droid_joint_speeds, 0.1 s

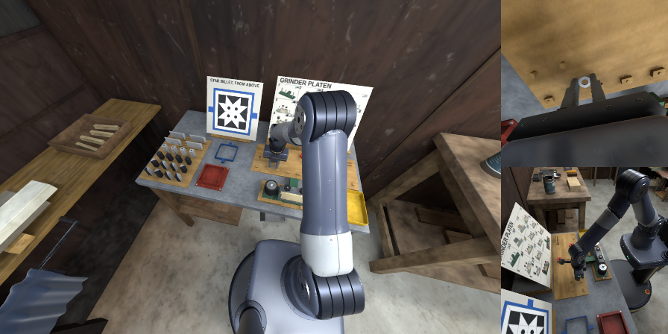R joints -20 52 80 0 48 20, 531 168 20, 0 0 -100, -1 -100 0, 23. Torso joints 467. Base. Camera 12 171 703, 57 13 -81, 22 -97 0

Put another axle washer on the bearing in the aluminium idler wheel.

[-0.01, -0.08, -0.01, 0.00, 0.08, 0.01, 0.88, 0.000, 0.000, 0.000, 0.00]
